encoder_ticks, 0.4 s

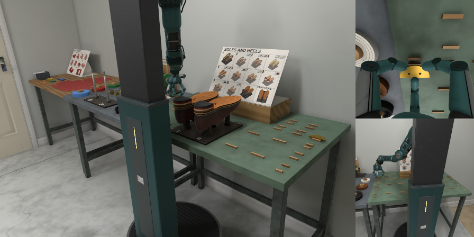R joints -47 28 53 12 -43 162, 422 384 43, 0 0 -100, -51 -86 0, 35, tips 0 -26 136, 22 13 137, -22 13 136. Torso joints 820. Base. Camera -765 -931 553, 63 69 -35, 72 -69 -6
1516,2368,2651,2181,1564,3888,35,0,-26,136,22,13,137,-22,13,136,820,0,0,2048

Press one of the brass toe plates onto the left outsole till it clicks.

1520,2377,2631,2188,1571,3879,20,0,-24,134,17,10,134,-16,10,134,820,-54,0,2048
